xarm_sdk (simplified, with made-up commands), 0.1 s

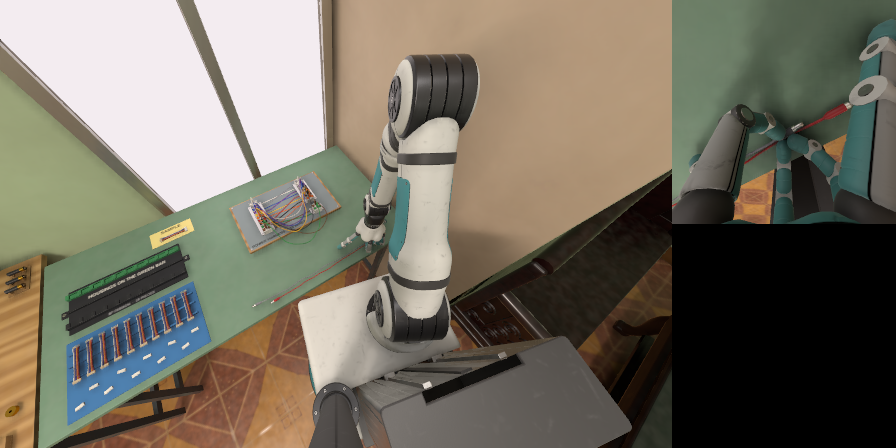R 378 -79 2, 0 0 -100, -97 -25 0, 7, tips 0 -11 133, 112 -37 130, 7 10 133, -7 10 133, -108 -35 133. Base. Camera 7 166 832, 50 -15 -85, -29 -96 0
arm.set_servo_cartesian([378.3, -79.4, 2.0, 179.9, 0.2, -75.7])
arm.set_gripper_position(40)
arm.move_thumb(0.0, -11.1, 133.0)
arm.move_index(112.4, -36.8, 129.6)
arm.move_middle(7.1, 9.6, 132.9)
arm.move_ring(-7.1, 9.8, 133.1)
arm.move_little(-108.4, -34.9, 133.3)
base.move(0.0, 0.0, 0.0)

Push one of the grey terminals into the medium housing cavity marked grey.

arm.set_servo_cartesian([378.0, -79.5, 1.8, 179.9, 0.2, -75.7])
arm.set_gripper_position(0)
arm.move_thumb(0.0, -8.6, 132.5)
arm.move_index(112.8, -37.0, 129.4)
arm.move_middle(5.7, 7.7, 132.5)
arm.move_ring(-3.7, 4.8, 132.7)
arm.move_little(-112.3, -36.1, 129.4)
base.move(0.2, 0.0, 0.0)
